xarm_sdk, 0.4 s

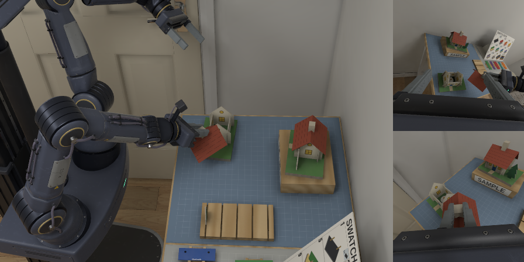R 414 173 971, 52 63 -57, 77 -63 1, 17. L 333 433 1094, 76 -43 -48, -23 -87 43, 110. Base. Camera 697 -864 2136, -19 65 -74, 97 22 -6
right.set_servo_cartesian([414.5, 173.5, 970.9, 179.5, -54.9, 51.1])
right.set_gripper_position(130)
left.set_servo_cartesian([333.0, 432.8, 1094.0, 137.8, -49.8, 20.2])
left.set_gripper_position(850)
base.move(0.0, 0.0, 0.0)

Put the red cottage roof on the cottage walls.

right.set_servo_cartesian([409.9, 239.3, 975.3, 180.0, -55.0, 69.1])
right.set_gripper_position(0)
left.set_servo_cartesian([333.2, 432.6, 1094.0, 137.9, -49.8, 20.2])
base.move(0.0, -0.2, 0.0)
